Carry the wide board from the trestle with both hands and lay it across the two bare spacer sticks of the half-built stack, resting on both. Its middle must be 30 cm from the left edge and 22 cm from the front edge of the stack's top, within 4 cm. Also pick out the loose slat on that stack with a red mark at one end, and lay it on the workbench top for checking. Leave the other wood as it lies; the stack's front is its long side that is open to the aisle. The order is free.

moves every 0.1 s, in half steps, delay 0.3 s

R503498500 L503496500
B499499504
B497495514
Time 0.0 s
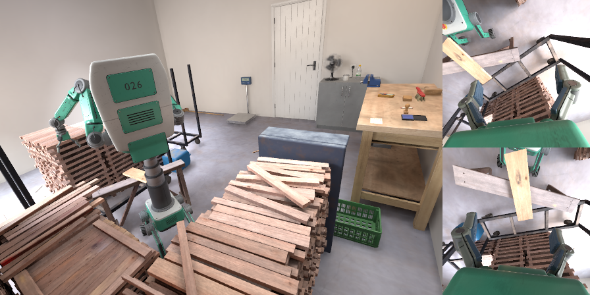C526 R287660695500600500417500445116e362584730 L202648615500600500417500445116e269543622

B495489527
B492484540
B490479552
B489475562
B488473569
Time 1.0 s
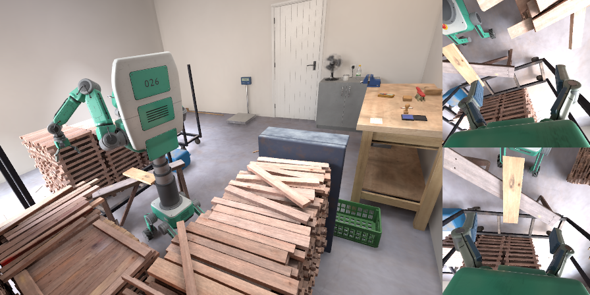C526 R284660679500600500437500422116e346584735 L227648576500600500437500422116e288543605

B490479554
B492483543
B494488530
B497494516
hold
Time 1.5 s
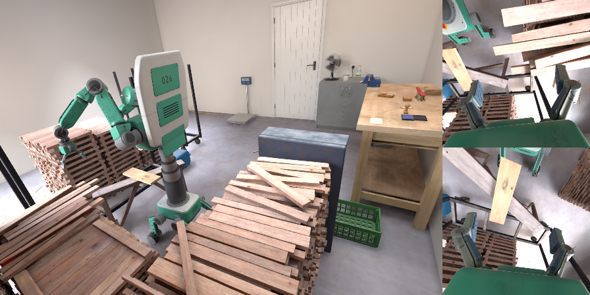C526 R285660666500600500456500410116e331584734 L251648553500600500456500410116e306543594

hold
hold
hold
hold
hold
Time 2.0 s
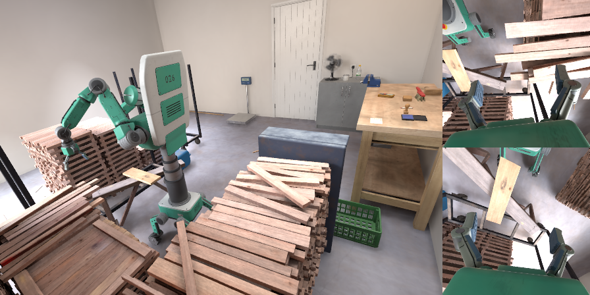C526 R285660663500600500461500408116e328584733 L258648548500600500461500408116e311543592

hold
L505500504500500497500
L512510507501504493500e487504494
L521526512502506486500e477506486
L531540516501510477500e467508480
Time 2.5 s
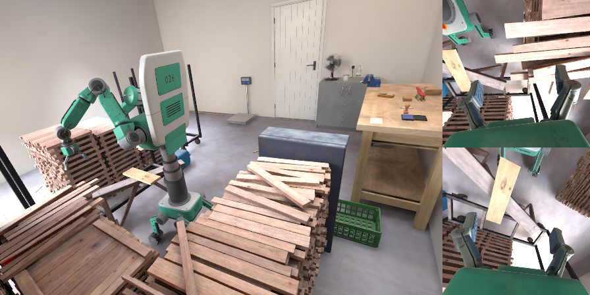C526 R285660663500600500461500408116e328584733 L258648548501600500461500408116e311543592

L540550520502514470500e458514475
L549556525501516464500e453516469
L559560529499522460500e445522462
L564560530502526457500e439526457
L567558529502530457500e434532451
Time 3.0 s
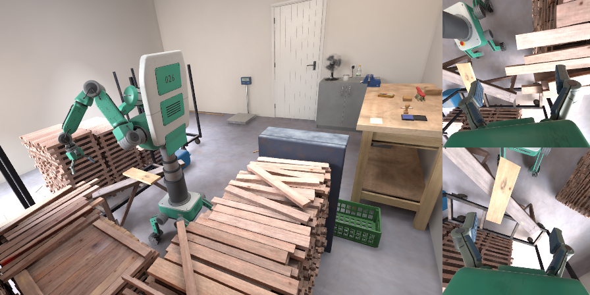C526 R285660663500600500461500408116e328584733 L266659552521598500454510412116e304545588

L565556531502536460500e433538447
L563552531505540463500e434544442
L553548531507542470500e436552436
L542546535509542476500e440556432
L528542539512542486500e444560430
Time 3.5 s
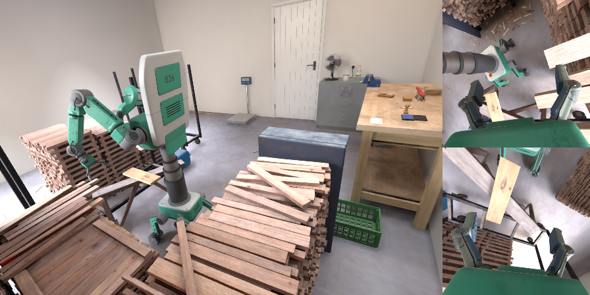C526 R285660663500600500461500408116e328584733 L283676560555583489438532428116e289552576

L515542544517542496500e449562427
L502538551520540504500e456566424
L488536555524534512500e465568424
L474530562526526522500e473566426
L463522566528520526500e479564428
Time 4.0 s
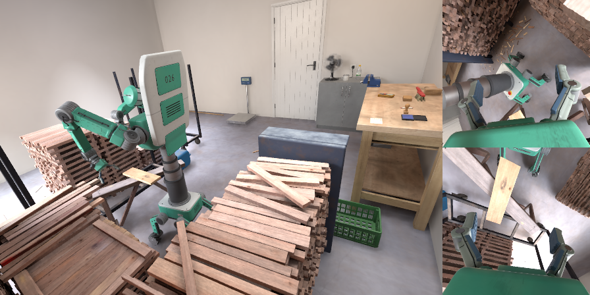C526 R285660663500600500461500408116e328584733 L290689571559576474421548462116e273567558

L454512568530512530500e486562429
L446502565528506531500e494558432
L443494559527500533500e499552439
L441486552526496532500e502546444
L443480544524494530500e506542453
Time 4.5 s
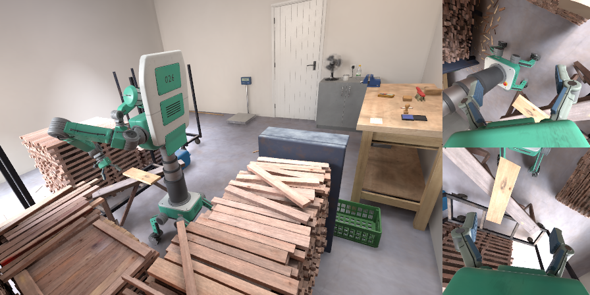C526 R285660663500600500461500408116e328584733 L282696586539590482408537488116e266584539

L448480535519494527500e506536458
L457480527515494523500e506528468
L466480519513494519500e506518477
L480484512508494512500e504514483
L491490505505496507500
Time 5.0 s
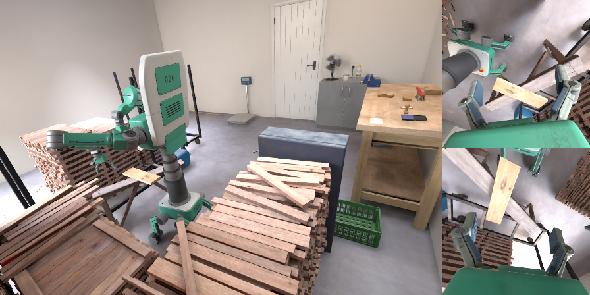C526 R285660663500600500461500408116e328584733 L265692600510599505401511491116e267596525

hold
hold
hold
hold
L503496503
L506494502
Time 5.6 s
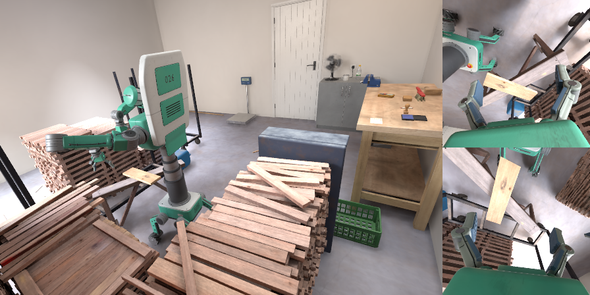C526 R285660663500600500461500408116e328584733 L260690602502599511401504487116e268598521

hold
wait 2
R504512511500510500500 L503506513500504500500
R506530524497520500500 L503518528500510500500
R508554538496534499500 L504532548500514500500
R510570550494546498500 L506542562502518501500
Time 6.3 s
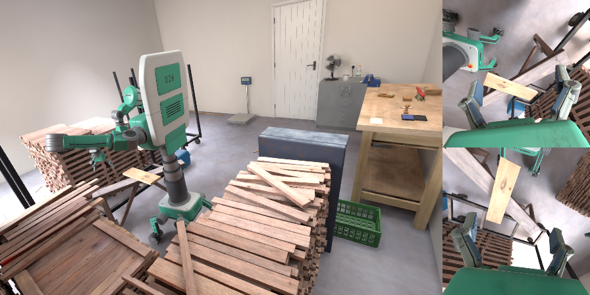C526 R285660663500600500461500408116e328584733 L261689602502599511401504487116e268598521

R512576554493550499500 L506548568504520501500e467530574
R512578554494552501500 L505548569504520501500e470538574
R512578554496552499500 L505548569504522501500e474536575
R512578554494552498500 L505548569503522503500e479536576
R511578556494552498500 L505548569503520503500e483542574
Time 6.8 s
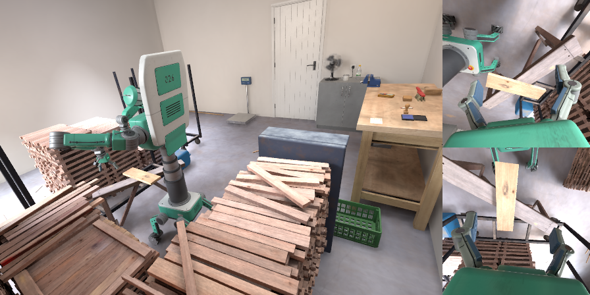C526 R287674672501600497436498423116e330591742 L261698613504599511400504500116e261601537

R511578553496552499500 L505548569504520501500
R511578553494552501500 L505548569504520501500
R511578553494550501500 L506548568503520503500
R511580556496550499500 L505548569503522503500e499552570
R512578554496552499500 L505548569503522503500
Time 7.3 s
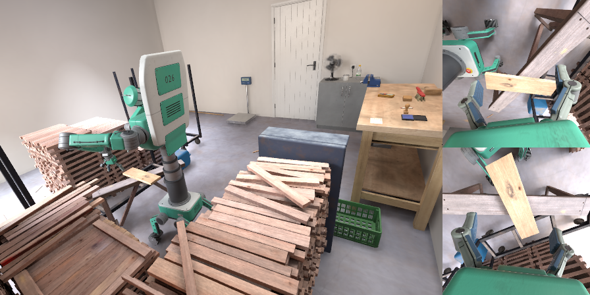C526 R289699688500600491405497468116e333601751 L262714634506599513402503521116e255612558

R509578555494552501500 L503548568504520501500
R511580553494552501500 L506548568504520501500
R511578553496552499500 L505548566503520503500e517558564
R510572550496548499500 L504546564503520503500e520560558
R508556540496538499500 L503534549502514501500
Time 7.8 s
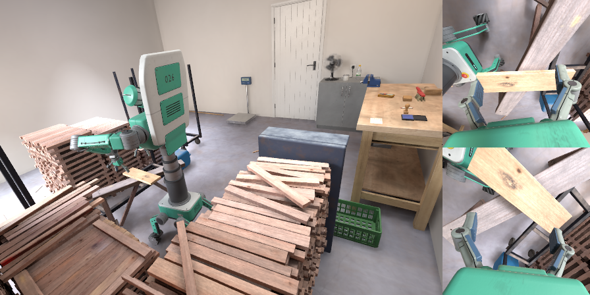C526 R292721703495599487401497516116e337613759 L263728653508599514409502540116e256624577

R507538526497526500500 L502522533502510501500
R503514513499514502500 L501508514
R502502501
hold
hold
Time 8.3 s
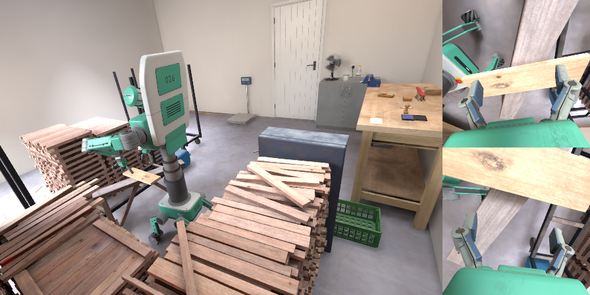C526 R294739715491599485415500553116e342625764 L264739669510599513416501554116e261636592

R501496498
hold
R503494497 L500498497
L498498496
R501494496 L498496496
hold
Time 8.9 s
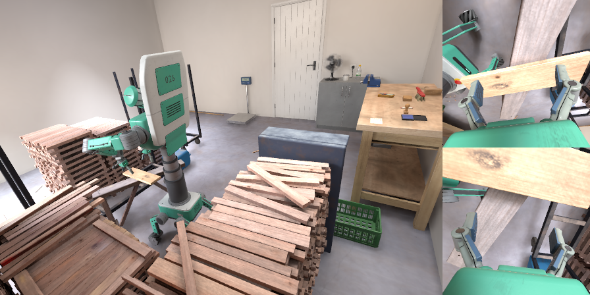C526 R294740715490598485416500555116e342625764 L264740669510599514416500555116e261637592

R501496498
hold
R501504498 L503504500
R499520494 L506520502
R497542487 L508542506
R496568483 L514568512e525560523
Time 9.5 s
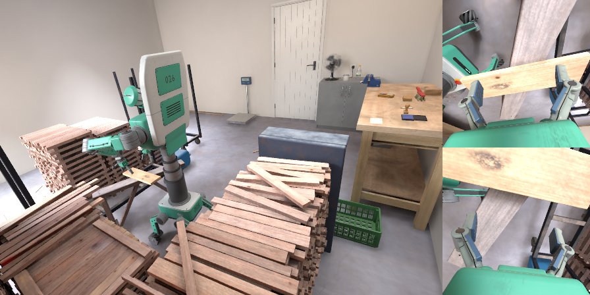C526 R294739715490598485416500555116e342625764 L264740669510599514416500555116e261637592

R495582481503498500500 L516580516e533572530
R493578481 L516578516502500501500e537570531
R493564481 L516564516e535560529
R491546480 L514546517
R488530477 L515530520
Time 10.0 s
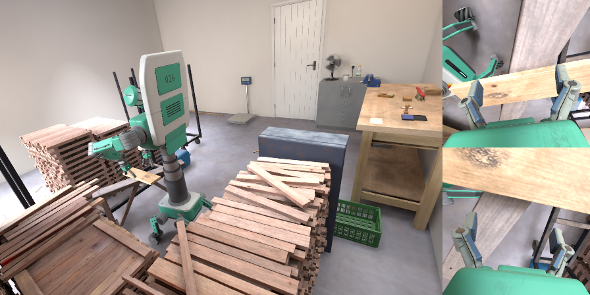C526 R293754712491599486416500554116e337636759 L266754671510599514416501555116e265648597

R485514474 L516514524
R485502474 L518502523
R489496478 L514496517
R488494474 L517494520
hold
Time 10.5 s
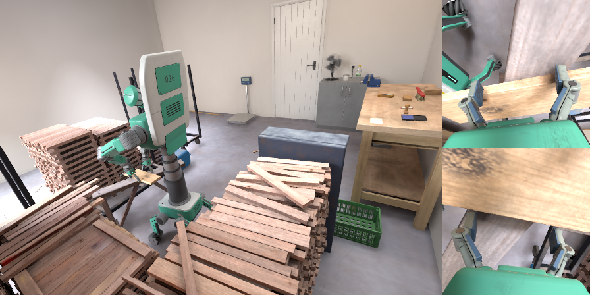C526 R289766707491599486416500554116e333646750 L270766677509599514416500555116e273659604

hold
R488484474 L519486521
R488474474 L517474520
R487454471 L519454518
R487438469495498503500 L518438513e480464493
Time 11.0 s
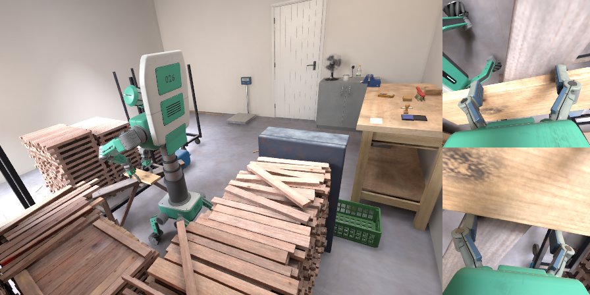C526 R289766707492599488416500554116e333646749 L270766677508599512416500554116e274658605

R484422460495496503500 L517424504505498497500e471454481
R480412452495492503500 L515414494505494497500e466442472
R475404443495490503500 L513408485505492497500e466432466
R473404436495490503500 L511406478505492497500e468430460
R472402430495490503500 L509404474505490497500e472432459
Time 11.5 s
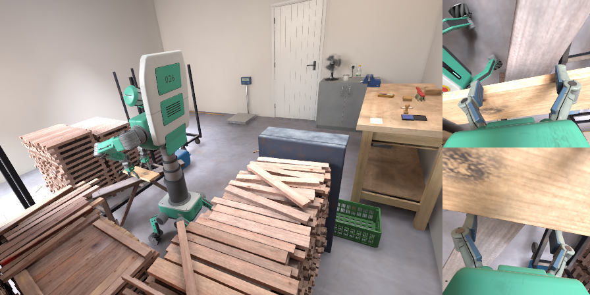C526 R289758706492599488416500554116e332639752 L270758676508599512416500554116e268649602

R471402429496488502500 L509404471505490497500e476434457
R471402429494488501500 L507404472505490497500e480438449
R474404429493488502500 L507406472505490497500
R474404429493490502500 L507404472505490497500
R475404427495490503500 L507402472507490498500e494438448
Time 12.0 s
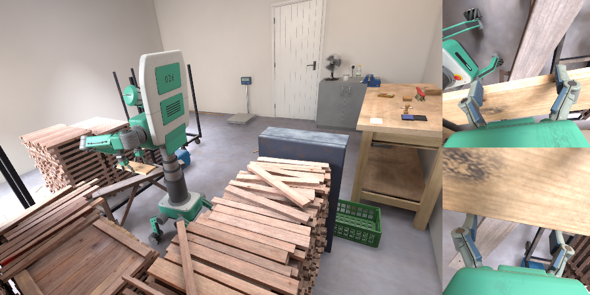C526 R284733695493599488411499546116e329623750 L267733664506599513411500546116e259629589

R475404427495488503500 L506404474507490498500e496448442
R474402429493488502500 L503404474507490498500
R476404428493490502500 L503404474505490497500
R476404428493490502500 L503404474504490498500e509450445
R476404428492488504500 L503404474506490499500e512456442
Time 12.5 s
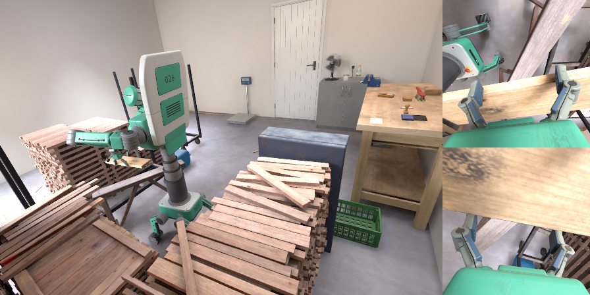C526 R279713684495599488407500538116e326611745 L266712652505599513407500538116e256611572

R479404428493488502500 L503406474506490499500e515458442
R479404428493490502500 L502404473506492499500e519458443
R481406429493490502500 L500406474506492499500e520462444
R483414436493490502500 L501414480506492499500e520470451
R486426442493492502500 L503426487506492499500e518476460
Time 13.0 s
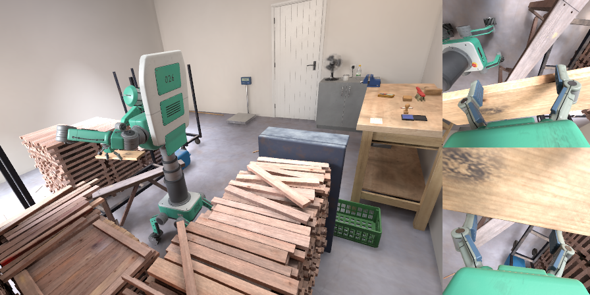C526 R273690672496599487404500528116e325600739 L263689639504599514404500528116e259597553

R493448452493494502500 L505444497e512484476
R496462461493496502500 L506458505504498501500e507490488
R500476469 L507474514504498501500e501496498
R500486474495498503500 Le497502503
hold
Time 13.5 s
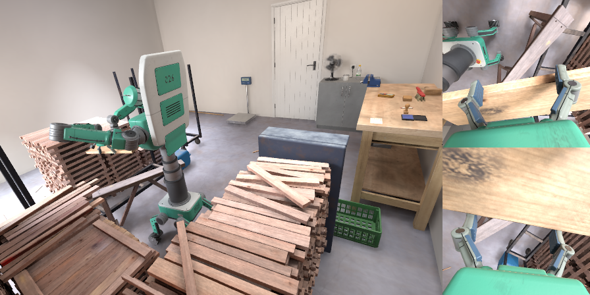C526 R268669661498599487402501520116e323593732 L261669627504599515402501520116e264589539

hold
hold
hold
B500503504
B500506512
B500511521
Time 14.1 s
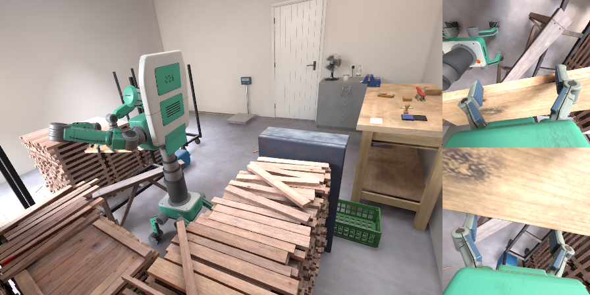C526 R268667661498599486402500519116e323593731 L261667626503599514402500519116e265589537

B500515529
B500519536
B500523544
B500527552
B500530559
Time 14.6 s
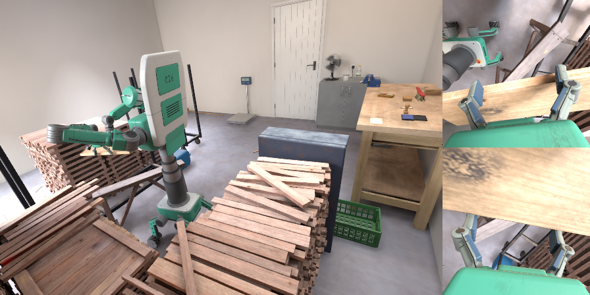C526 R265667651498599486401500513116e315593723 L260667616502599514401500513116e269589527

B500532564
B499535569
B499537574
B499539577
B499541580
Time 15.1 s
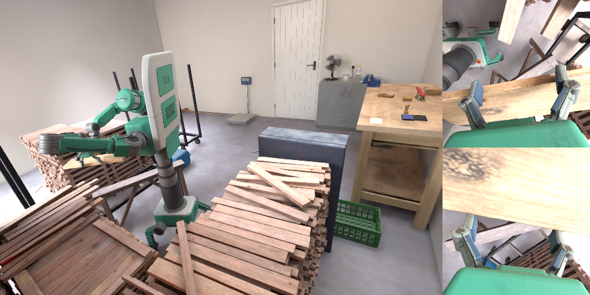C526 R257667608502599486400500490116e292593694 L260667573499599514400501490116e286589492

B498542581
B498542582
B499541582
B499541581
B498540579
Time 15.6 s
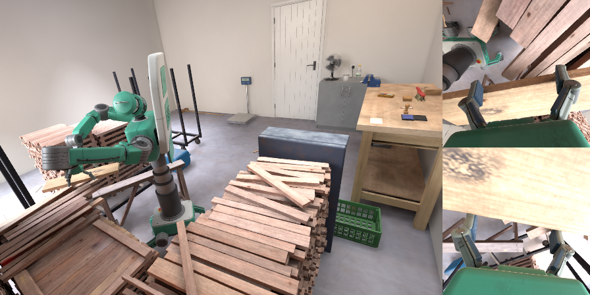C526 R260667557505599487407501464116e270593646 L273667524495599514407501464116e323589451

B499539576
B499537573
B499534568
B499531562
B499529556
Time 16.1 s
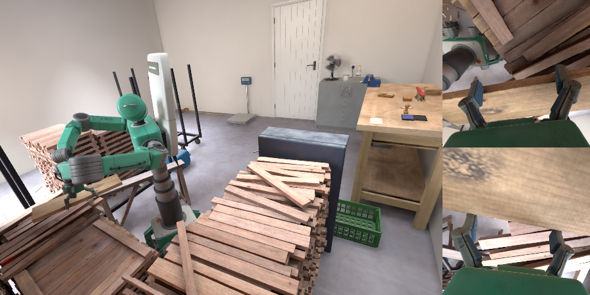C526 R283667499509599490423500436116e263593591 L306667472491599512423501436116e372589421

B499526550
B500522543
B500518535
B500513527
B501508518
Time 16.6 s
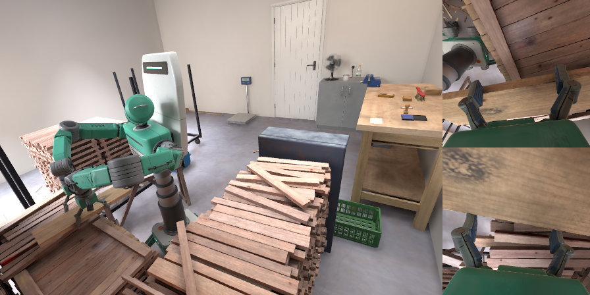C526 R308667467511599492439500421116e269593550 L336667445489599509439501421116e414589409

B501504509
hold
hold
hold
hold
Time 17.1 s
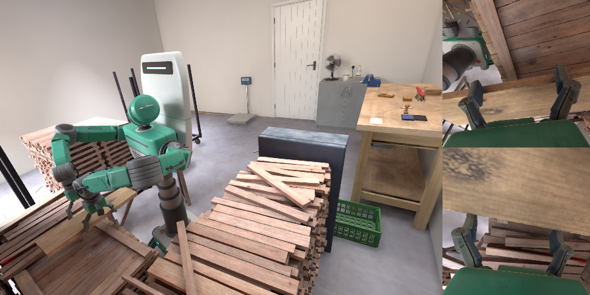C526 R318667457512599493445500416116e273592535 L347667437488599508445501416116e430588407

hold
hold
hold
hold
R517500480 L477496502
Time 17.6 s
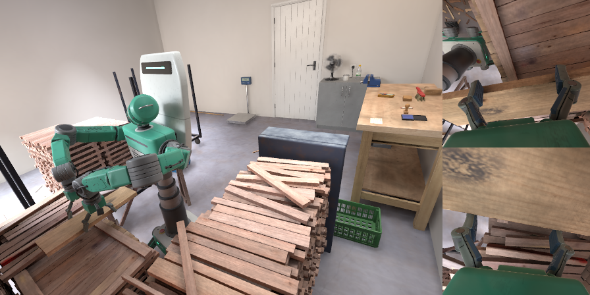C526 R318667457512599493445500416116e274593535 L347667438488599508445500416116e431589407

R508508465 L469504487
R495520444497498495500 L454516467
R485528428 L444526451
R480536418495498496500 L439536442502500507500e457540493
R479542415 L438542440502498507500e454546493
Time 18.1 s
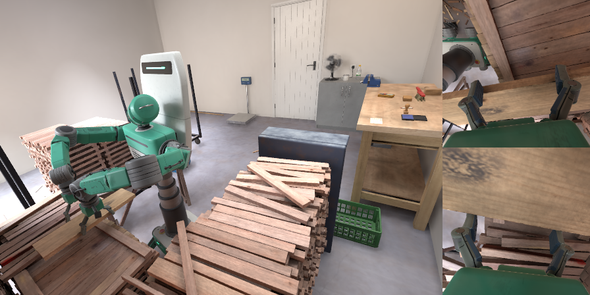C526 R315669453512599493445501416116e274595533 L345669434488599508445501416116e430589407

R483548423 L443546447e449546496
R490552434494498498500 L449546458e452542499
R500542453 L460536477e460534501
R510526469 L470522493e467526502
R518510484 L478506505
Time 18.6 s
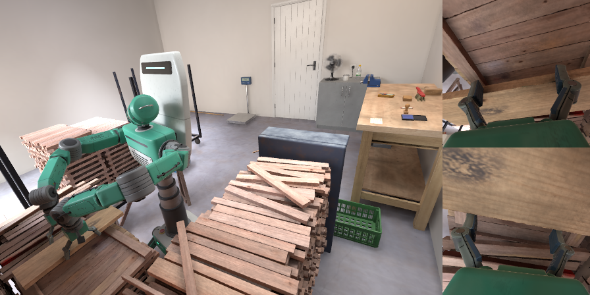C526 R304680435513599493446501416116e282610522 L334681416488599509446502416116e421599405

hold
hold
R525492495
hold
R525498495 L483494517
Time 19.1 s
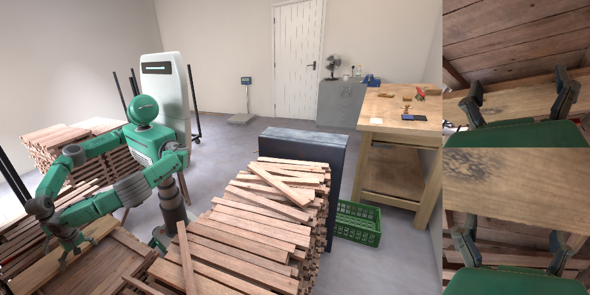C526 R300688429513599493447501415116e288617517 L330689410487599509447501415116e417604405

R525504495 L483500517
R525514495 L483508517
R524520496 L483514517
R524524496 L482518519
R525522495 L483518517
R525514495 L483512517
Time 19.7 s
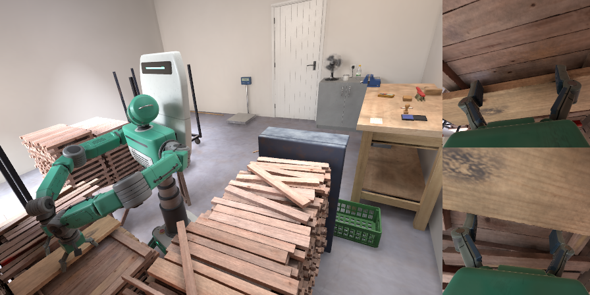C526 R300691429512599492447500415116e288619517 L330691410487599509447500415116e416605405

R525508495 L485504518
hold
hold
R517500501 L493498512
R508496506 L502496507e504508498
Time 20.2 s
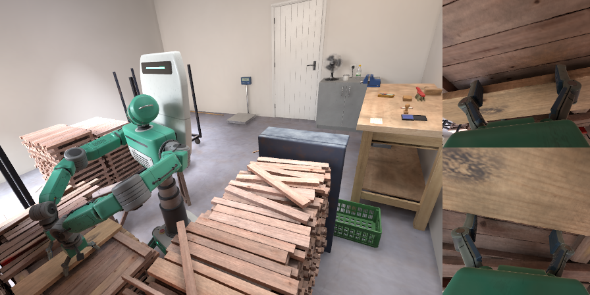C526 R300697429512599492447500415116e288622517 L330697410487599509447500415116e415607405

R497478513 L514478499e517502496
R482456519500498500497 L525454492500500500500e527486496
R474434522499492502500 L528426492498496499500e533472498
R478428523499480502487 L526412500500492497500
R476444529500464503500 L528410507498486496500
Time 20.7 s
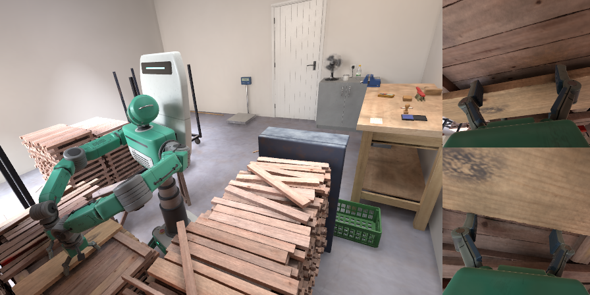C526 R300696430514599491447500415116e286621518 L331695410486598510446500416116e417607404

R473464535501450506487 L531418513499480494500
R471474538499442507500 L533422517499476492500e525462508
R470478540499438507489 L534422518499474492500
R468478538499438507500 L534424518498474493500
R471478538499438507489 L534424518498474493500
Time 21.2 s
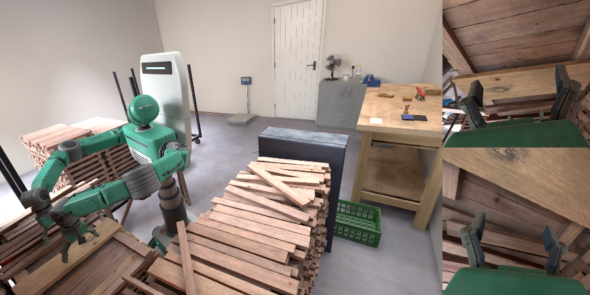C526 R293681437513599494470498405094e279612524 L339674410487599507455500410116e428596405

R471478538499438507500 L536422517499474492500e523466514
R470480540499438507489 L537422518499476492500e520470514
R469480537499438507500 L534424518499476492500e518468515
R469478537499438507489 L534424518499474492500e517466517
R471480538499440507500 L536424517499474492500e517468517
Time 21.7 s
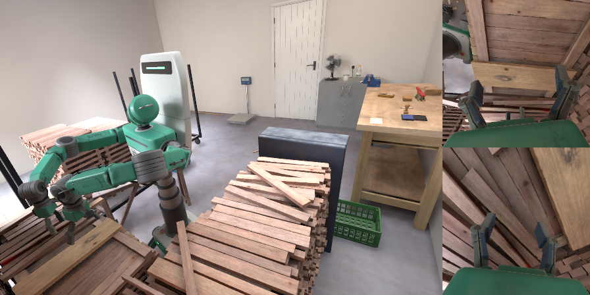C526 R286676445508600499523497403073e272609531 L347656414491600503476501403116e436585409

R472480537499442507495 L533428517498476493500e514470517
R480484527499454504500 L527444515499482494500
R485488518500470503500 L518460510499488494500
R494494511502484501500 L509480505500494497500
L503492503
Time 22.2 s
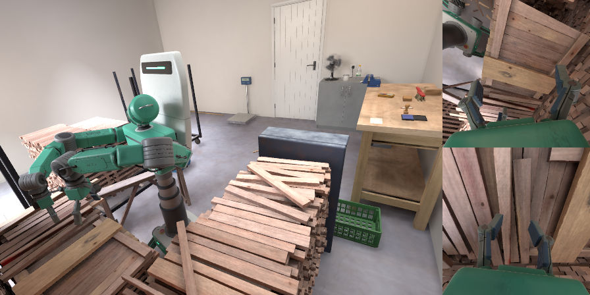C526 R277671456501600500576499435048e265605540 L357634418498600500502500400116e444576413

R502496501
hold
hold
hold
R502498501
R500498503 L500498503
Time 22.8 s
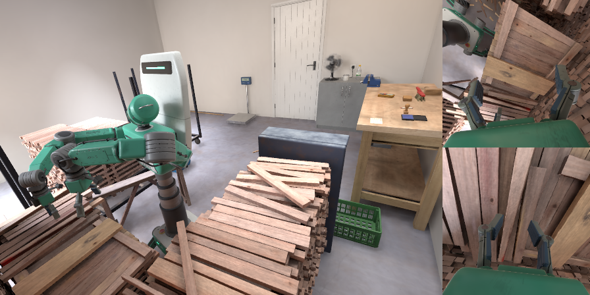C526 R275670459500600501585500447048e264604542 L360629419500600500508500400116e445573415

hold
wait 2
R500510503
R498526506499502502496
R495544506497502500500
R492554506498502499500
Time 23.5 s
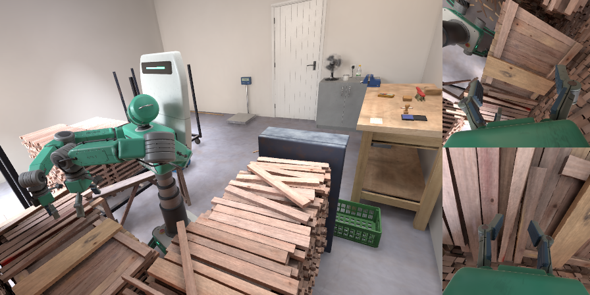C526 R274670459500600501585501447048e263604542 L359629419500600500508500400116e445573415

R495554506
R497544503
R500536503
R502530501
R502524501
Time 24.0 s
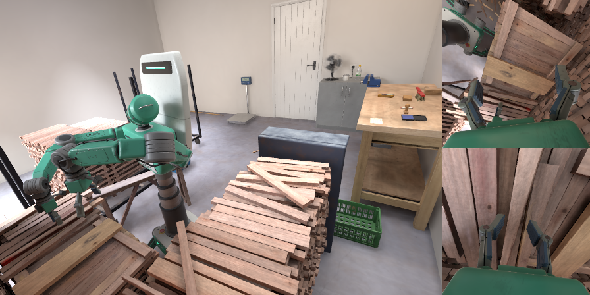C526 R273682460500600500584500446044e262611543 L359630419500600500508500400116e445573415

R502516501
hold
hold
R502498501499500502460
R502498501499500502460
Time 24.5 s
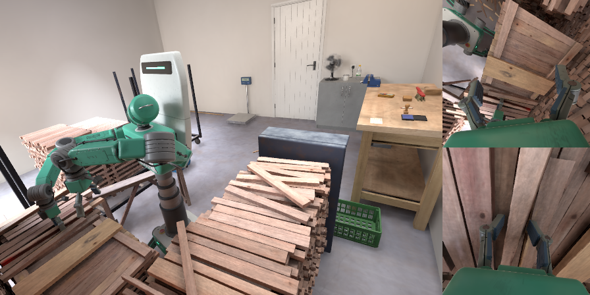C526 R272691460500600500584500446044e262615542 L359629419500600500508500400116e445573415

R502498501500500500460
hold
hold
R500498503500500500468
hold
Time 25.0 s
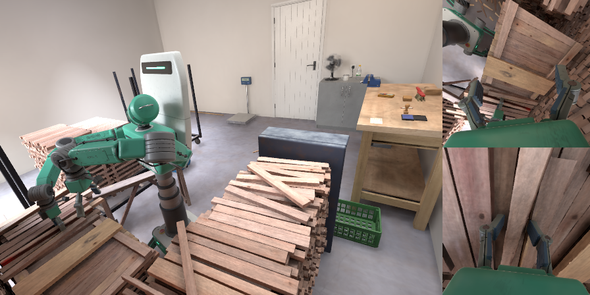C526 R273691460500600500584500446044e262615542 L360629419500600500508500400116e445573415

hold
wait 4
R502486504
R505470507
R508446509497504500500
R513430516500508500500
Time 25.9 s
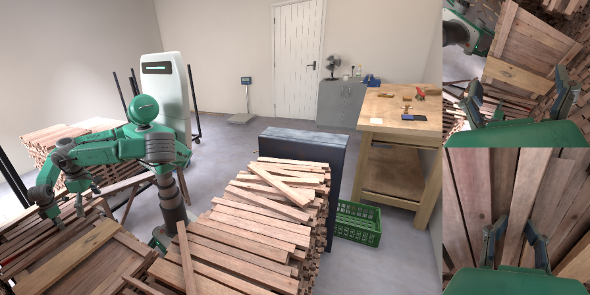C526 R272691460500600500584500446031e262615542 L360629419500600500508500400116e445573415

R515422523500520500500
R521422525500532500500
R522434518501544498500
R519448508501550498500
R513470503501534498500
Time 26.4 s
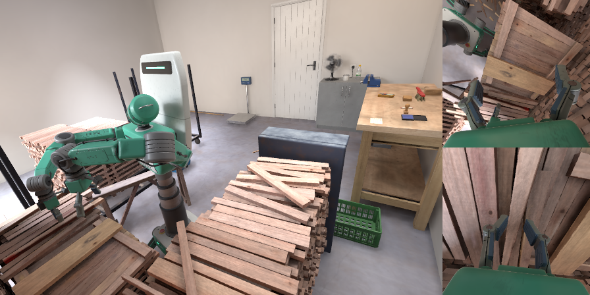C526 R275677463499600499580500440030e260607546 L360629419500600500508500400116e445573415

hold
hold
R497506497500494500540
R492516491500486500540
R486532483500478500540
